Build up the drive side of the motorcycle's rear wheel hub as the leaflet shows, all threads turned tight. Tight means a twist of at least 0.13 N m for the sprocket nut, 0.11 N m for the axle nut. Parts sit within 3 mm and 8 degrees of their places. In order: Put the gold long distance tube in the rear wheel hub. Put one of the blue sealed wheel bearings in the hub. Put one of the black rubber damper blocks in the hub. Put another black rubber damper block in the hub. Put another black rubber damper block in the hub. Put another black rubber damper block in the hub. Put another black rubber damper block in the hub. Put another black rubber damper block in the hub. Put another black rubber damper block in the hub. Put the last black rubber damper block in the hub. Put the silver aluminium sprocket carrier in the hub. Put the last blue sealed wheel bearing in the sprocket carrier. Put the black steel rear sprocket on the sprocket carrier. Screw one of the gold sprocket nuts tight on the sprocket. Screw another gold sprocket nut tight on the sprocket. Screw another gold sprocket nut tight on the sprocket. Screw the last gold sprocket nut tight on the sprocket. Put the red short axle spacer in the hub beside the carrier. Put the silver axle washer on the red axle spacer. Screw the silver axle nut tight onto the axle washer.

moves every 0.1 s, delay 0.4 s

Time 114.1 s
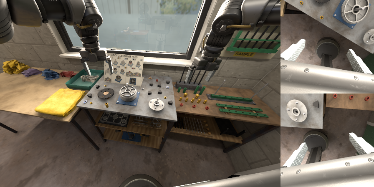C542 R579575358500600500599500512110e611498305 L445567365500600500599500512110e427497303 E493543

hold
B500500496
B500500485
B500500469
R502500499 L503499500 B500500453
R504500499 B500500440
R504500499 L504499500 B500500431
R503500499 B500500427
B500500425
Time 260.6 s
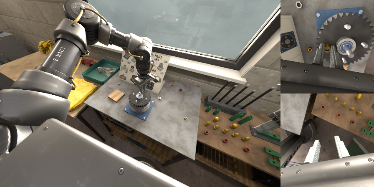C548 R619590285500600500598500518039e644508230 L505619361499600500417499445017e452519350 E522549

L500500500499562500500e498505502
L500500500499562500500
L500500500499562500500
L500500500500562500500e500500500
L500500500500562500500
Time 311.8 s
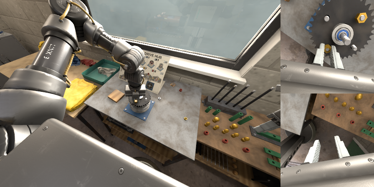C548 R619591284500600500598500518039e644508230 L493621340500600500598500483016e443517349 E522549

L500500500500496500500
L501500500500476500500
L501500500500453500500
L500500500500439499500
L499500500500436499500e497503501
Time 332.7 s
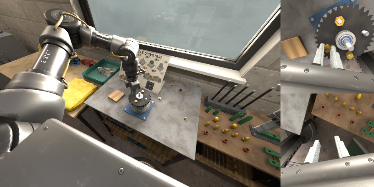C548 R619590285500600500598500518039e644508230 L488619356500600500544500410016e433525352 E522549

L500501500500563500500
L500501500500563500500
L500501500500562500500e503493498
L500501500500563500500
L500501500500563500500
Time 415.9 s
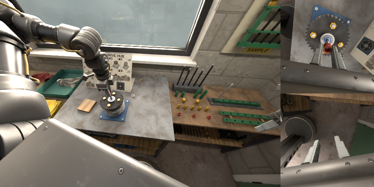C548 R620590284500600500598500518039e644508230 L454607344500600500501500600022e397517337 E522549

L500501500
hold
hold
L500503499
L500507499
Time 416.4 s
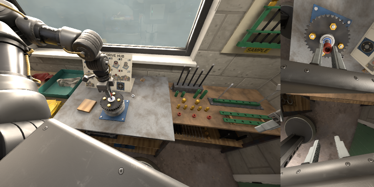C548 R620590284500600500598500518039e644508230 L454608344500600500501500600022e397518338 E522549

L500512499
L500514500
L500514500
L500514500
L500514500
L500509500499500500510
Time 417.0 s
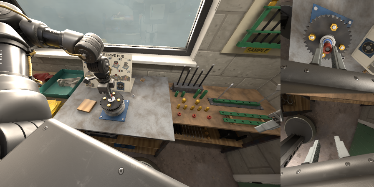C548 R620590285500600500598500518039e644508230 L454612344500600501501499600022e398520340 E522549

hold
hold
hold
hold
hold
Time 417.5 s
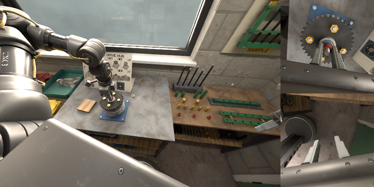C548 R620590284500600500598500518039e644508230 L454616343500600500501500600032e399523341 E522549

hold
hold
hold
hold
L500489500
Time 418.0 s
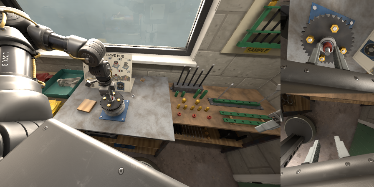C549 R620590284500600500598500518039e644508230 L454616343500600500501500600032e399522340 E522549

L501478501500498500504e498484493
L510469504501489499500e506476493
L522470508502478499500e517476499
L535482514503466499500
L543498519503457499500
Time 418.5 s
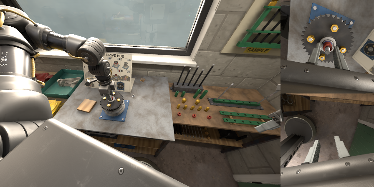C549 R620590284500600500598500518039e644508230 L454612344500600500500500600032e398520339 E522549

L545511520503452498500
L544514520503450496500
L541514518504451495500e541507514
L539514517504451495500e541507512
L538513516504451495500
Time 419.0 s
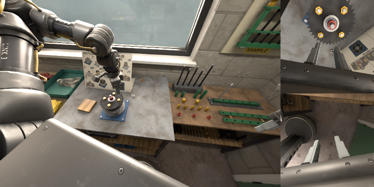C548 R619590284500600500598500518039e644508230 L470606351500600505445496583036e414514344 E522549

L538513518504451494500
L535514521504451493500
L532515524504451492500
L527515526503452491500e526515505
L524514529503452491500e523518505
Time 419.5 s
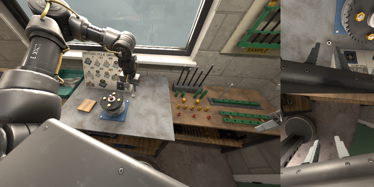C548 R620590285500600500598500518039e644508230 L492613360501599512400501507036e433519350 E522549

L519514533503452491500e518520505
L516514536503452490500e515523505
L511514538503453489500e511521504
L506514539504453488500e508520503
L502514541503452488500
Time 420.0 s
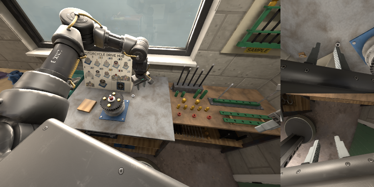C548 R620590285500600500598500518039e644508230 L504620373502598518423514437036e447528353 E522549

L500514542503452487500
L499512543503453486500
L498513543503453486500
L498513541502457487500
L498512537502463488500
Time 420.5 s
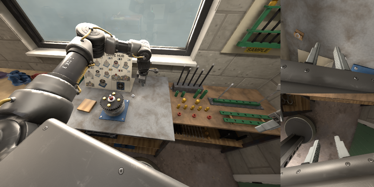C548 R620589284500600500598500518039e644508230 L507626392504597525495525403036e451538355 E522549

L499509531502470490500
L499508526502475491500
L500507521502480493500
L499507518501483494500
L500506517501485494500
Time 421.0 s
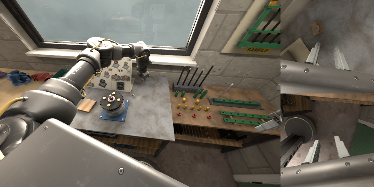C548 R620590284500600500598500518039e644508230 L506632411504595531563522425036e457550354 E522549

L500506517501486494500
L500507516501487495500
L500508513501488495500
L500508510501491497500
L500507506501495498500
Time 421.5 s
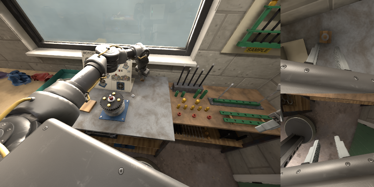C548 R620590284500600500598500518039e644508230 L506636421505594534584514448036e463555353 E522549

L500504502
L499501501
L499500500500499500500
hold
L500500500500500500500
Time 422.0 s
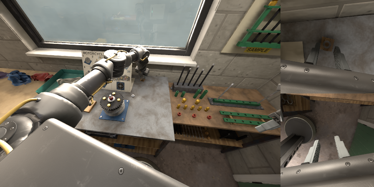C548 R620590284500600500598500518039e644508230 L506640425505593535591510459036e469560351 E522549

L500499500
L500497501
L500496503
L501497504
L502499503
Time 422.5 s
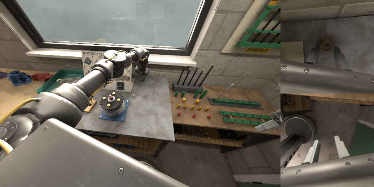C548 R620590284500600500598500518039e644508230 L506640425505593535591510460036e469560351 E522549

L501502501
L500503501
hold
L500501500
hold
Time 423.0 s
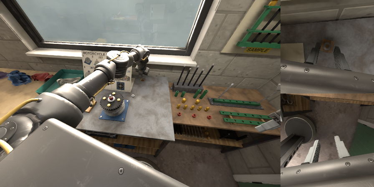C548 R619590284500600500598500518039e644508230 L506639426505593535591510460036e473560350 E522549

hold
L500505500
L500510499
L500514499
L499514500e505508497
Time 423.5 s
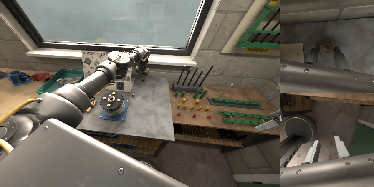C548 R620590284500600500598500518039e644508230 L506639426505593536591510460036e474561350 E522549

L500512500e505507497
L500509500e504505497
L500506500
hold
L500501500
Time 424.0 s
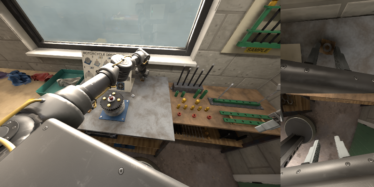C548 R620590285500600500598500518039e644508230 L506645426505593535591510460036e476565348 E522549

hold
L500500500500500500464
hold
hold
hold
hold
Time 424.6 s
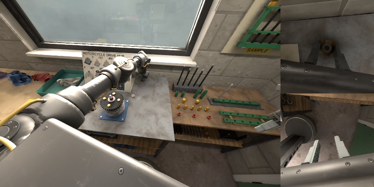C548 R620590284500600500598500518039e644508230 L506647426505593535591510460036e477566347 E522549

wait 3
L500498500
L499497499
L499495497
L498494495
L498492491
L497491488
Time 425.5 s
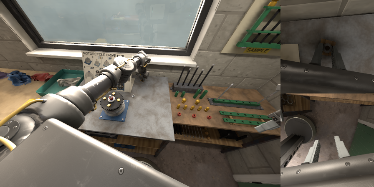C548 R620590284500600500598500518039e644508230 L506647426505593535591510460023e477566348 E522549

L497490486
L497491485
L497491485
L497492485
L497493485
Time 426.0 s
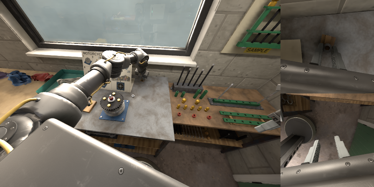C548 R620590284500600500598500518039e644508230 L505643422505593536591510460023e464560353 E522549

L497492485
L497492485
L497492485
L497493484
L497493484
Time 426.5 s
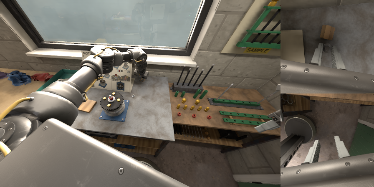C548 R620590284500600500598500518039e644508230 L504639414505593536591510460023e454556355 E522549

L497493483
L496492483
L496491481
L495489479
L494488473
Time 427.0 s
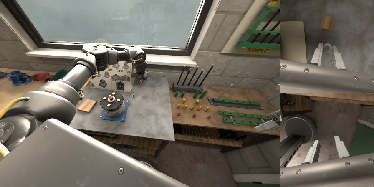C548 R620590284500600500598500518039e644508230 L502635407505593536591510460023e447554356 E522549

L492485468e485485500
L490482463500501500500e486472499
L486479459499502500500e482463497
L481477455498506501500e479462495
L477476455497511501500e471468493
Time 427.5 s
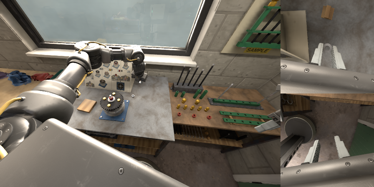C548 R620590284500600500598500518039e644508230 L499629393505593536591510460023e440550356 E522549

L472476456497517501500e463469490
L468476458497522501500e455471486
L464475460497526501500e446477482
L461475463497529501500e439486477
L460476466498530500500e435493472
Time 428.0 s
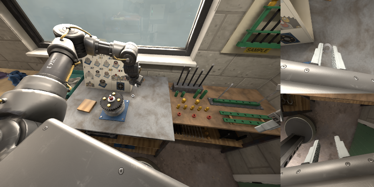C548 R619590285500600500598500518039e644508230 L490619374509594533584510447023e427533353 E522549

L458477467499530500500
L457480467500530499500
L458485468501529499500
L463493472501525498500
L469500477501520498500
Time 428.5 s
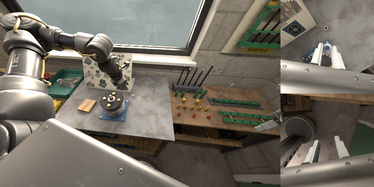C548 R620590284500600500598500518039e644508230 L472607357522595524551509415023e398526341 E522549

L480508486501514499500
L490511493501509499500
L497511498500504500500
L500507499
L500503500
